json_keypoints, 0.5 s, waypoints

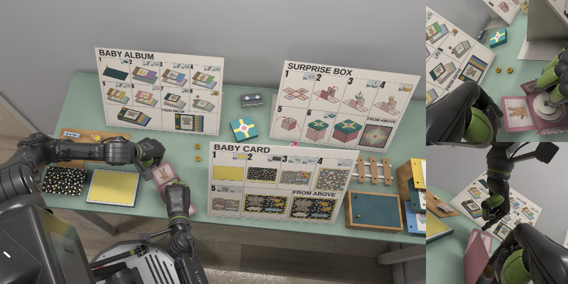R 365 175 52, 15 55 -82, 34 75 56, 0, tips 21 44 80, 18 41 122, 6 44 75, -10 40 66, -22 38 59. L 355 273 66, -9 -7 -99, -94 -32 11, 0, tips 21 -44 80, 17 -51 126, 6 -44 74, -10 -40 66, -23 -38 59. Base. Camera 328 -180 1147, 20 37 -91, 88 -47 0
{"right": {"points": [346.8, 109.3, 150.8, 361.6, 167.3, 46.3, 368.4, 182.4, 57.6], "thumb": [20.6, 43.8, 80.3], "index": [18.4, 40.8, 121.7], "middle": [5.8, 43.9, 74.5], "ring": [-9.9, 40.5, 66.4], "little": [-22.4, 38.3, 59.4]}, "left": {"points": [366.1, 281.5, 185.4, 345.6, 269.6, 67.4, 364.4, 275.9, 65.2], "thumb": [21.0, -44.3, 80.1], "index": [16.6, -51.5, 125.6], "middle": [6.3, -43.6, 74.5], "ring": [-9.7, -40.5, 65.9], "little": [-22.6, -38.3, 59.3]}, "base": [0.0, 0.0, 0.000]}

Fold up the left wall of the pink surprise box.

{"right": {"points": [347.3, 110.2, 147.1, 362.1, 168.0, 42.4, 368.8, 183.1, 53.6], "thumb": [21.0, 44.1, 79.7], "index": [17.5, 41.7, 121.6], "middle": [5.9, 43.9, 73.7], "ring": [-9.9, 40.1, 66.5], "little": [-22.4, 38.3, 59.3]}, "left": {"points": [366.3, 278.9, 187.1, 346.2, 262.6, 69.5, 365.2, 268.5, 67.1], "thumb": [21.5, -44.5, 80.4], "index": [18.2, -43.7, 123.4], "middle": [6.3, -43.6, 74.4], "ring": [-9.7, -40.4, 66.6], "little": [-22.6, -38.3, 59.2]}, "base": [0.1, -0.1, -0.001]}
